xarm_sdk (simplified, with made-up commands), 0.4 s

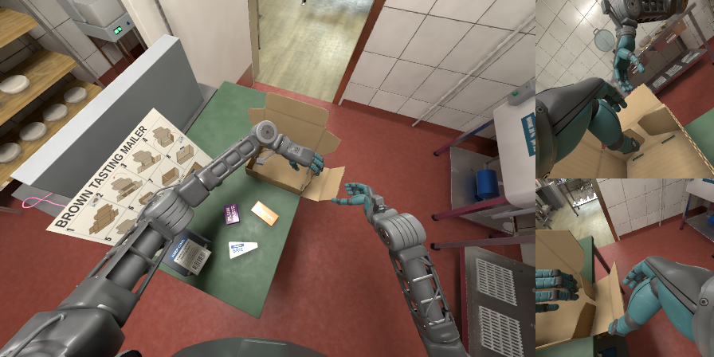R 446 -239 976, 32 64 -70, 70 -66 -28, 76, tips 15 1 124, 21 92 125, 5 92 125, -13 92 121. L 530 -118 968, 0 -40 -92, 30 87 -38, 64, tips 15 -7 125, 21 -86 125, 4 -86 125, -13 -87 122. Base. Head 5 66. Camera 219 4 1567, 41 3 -91, 8 -100 0
right.set_servo_cartesian([445.9, -238.7, 976.1, -158.4, -41.1, 32.1])
right.set_gripper_position(669)
right.move_thumb(15.0, 1.4, 124.5)
right.move_index(20.9, 91.7, 125.4)
right.move_middle(4.5, 92.1, 125.1)
right.move_ring(-12.6, 92.4, 121.4)
left.set_servo_cartesian([530.0, -118.4, 967.9, -157.4, 7.2, 163.8])
left.set_gripper_position(568)
left.move_thumb(14.7, -7.1, 124.8)
left.move_index(20.9, -86.1, 125.5)
left.move_middle(4.1, -86.2, 125.0)
left.move_ring(-12.7, -87.1, 122.0)
base.move(0.0, 0.0, 0.0)
head.move(4.6, 66.0)

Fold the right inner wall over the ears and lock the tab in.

right.set_servo_cartesian([454.6, -224.0, 936.5, -152.3, -37.2, 22.1])
right.set_gripper_position(665)
right.move_thumb(15.1, 1.5, 124.5)
right.move_index(20.9, 91.6, 125.6)
right.move_middle(3.8, 91.7, 125.2)
right.move_ring(-12.5, 92.3, 121.4)
left.set_servo_cartesian([525.1, -132.2, 967.9, -157.4, 7.3, 163.7])
left.set_gripper_position(579)
left.move_thumb(14.8, -6.0, 124.7)
left.move_index(20.9, -86.6, 125.4)
left.move_middle(4.2, -86.8, 125.0)
left.move_ring(-12.7, -87.6, 122.0)
base.move(0.0, 0.1, 0.0)
